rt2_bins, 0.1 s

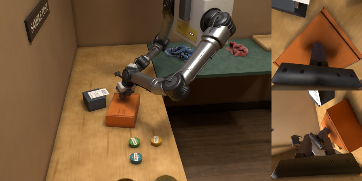R 410 -130 143, 85 45 -27, -35 10 -93, 31. L 472 -32 92, 24 -29 -93, -97 -11 -22, 0. Base. Camera 936 1308 985, -33 -79 -51, -92 39 -2

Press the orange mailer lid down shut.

0 137 124 132 124 131 124 134 128 128 127 128 128 128 254 128 128 128
